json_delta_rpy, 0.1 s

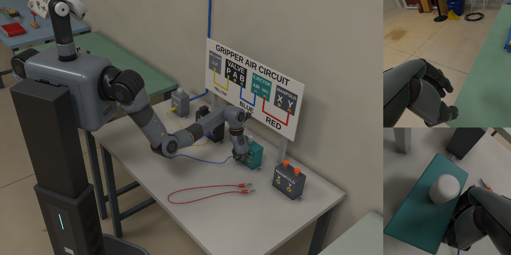R 426 -545 902, 25 34 -91, -52 -75 -42, 7, tips 13 32 124, 24 56 126, 6 54 124, -14 43 57. L 468 357 1040, 41 2 -91, 36 -92 14, 26, tips 17 -26 123, 25 -68 125, 6 -69 124, -13 -40 67. Base. Camera -956 -921 2059, 75 33 -58, 41 -91 1

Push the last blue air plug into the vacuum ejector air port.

{"right": {"position": {"x": -1.9, "y": 0.4, "z": 0.0}, "rotation": {"roll": -0.1, "pitch": 0.3, "yaw": 0.0}, "grip": 0.13, "thumb": {"thumb_x": -0.4, "thumb_y": -9.9, "thumb_z": 2.5}, "index": {"index_x": 1.0, "index_y": 9.2, "index_z": 1.5}, "middle": {"middle_x": 0.0, "middle_y": 7.7, "middle_z": 1.5}, "ring": {"ring_x": 0.0, "ring_y": -0.8, "ring_z": 3.9}}, "base": {"forward": 0.2, "left": 0.0, "turn_left": 0.1}}
